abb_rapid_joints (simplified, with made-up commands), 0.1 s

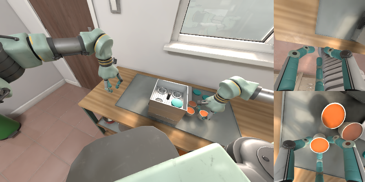R joints 82 102 -98 122 -124 90 -140, 260 -514 779, 0 0 -100, 69 -72 0, 48, tips 0 -31 146, 28 16 146, -28 17 146. L joints 107 12 -100 88 -104 102 -47, 498 2 933, -1 1 -100, 2 -100 -1, 31, tips 0 23 146, 21 -12 147, -20 -12 146. Torso joints 262. Base. Camera 102 -26 1297, 66 -19 -73, -28 -96 0
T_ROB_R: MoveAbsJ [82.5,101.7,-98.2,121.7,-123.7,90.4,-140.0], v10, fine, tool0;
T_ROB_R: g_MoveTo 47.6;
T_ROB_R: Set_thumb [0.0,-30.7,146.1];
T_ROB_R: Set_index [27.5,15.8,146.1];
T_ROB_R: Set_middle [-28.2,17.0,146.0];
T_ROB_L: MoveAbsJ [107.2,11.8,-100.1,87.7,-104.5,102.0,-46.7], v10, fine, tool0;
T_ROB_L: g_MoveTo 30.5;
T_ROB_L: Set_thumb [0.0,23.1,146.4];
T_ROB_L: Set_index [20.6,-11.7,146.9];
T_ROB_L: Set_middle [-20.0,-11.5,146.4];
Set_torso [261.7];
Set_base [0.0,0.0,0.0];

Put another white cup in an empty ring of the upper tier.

T_ROB_R: MoveAbsJ [83.7,101.6,-89.5,125.1,-124.4,101.8,-139.0], v400, fine, tool0;
T_ROB_R: g_MoveTo 33.0;
T_ROB_R: Set_thumb [0.0,-19.0,142.0];
T_ROB_R: Set_index [12.6,7.5,140.5];
T_ROB_R: Set_middle [-12.4,7.4,139.8];
T_ROB_L: MoveAbsJ [107.2,11.8,-100.1,87.8,-104.5,102.0,-46.7], v10, fine, tool0;
T_ROB_L: g_MoveTo 30.8;
T_ROB_L: Set_thumb [0.0,22.6,146.0];
T_ROB_L: Set_index [20.5,-12.3,146.2];
T_ROB_L: Set_middle [-20.3,-11.5,146.1];
